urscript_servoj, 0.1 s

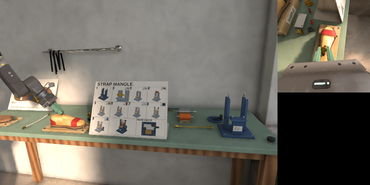R joints 30 55 101 -100 28 -39, 512 -370 101, 14 -61 -78, -98 -22 0, 19. Torso joints 512. Base. Camera -409 -1003 458, 95 17 -25, 16 -99 -5
servoj([0.5280, 0.9583, 1.7697, -1.7369, 0.4852, -0.6850])
rq_move(212)
set_torso([0.512])
set_base([0.000, 0.000, 0.0000])

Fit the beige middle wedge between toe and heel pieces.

servoj([0.5296, 0.9598, 1.7698, -1.7400, 0.4841, -0.6835])
rq_move(255)
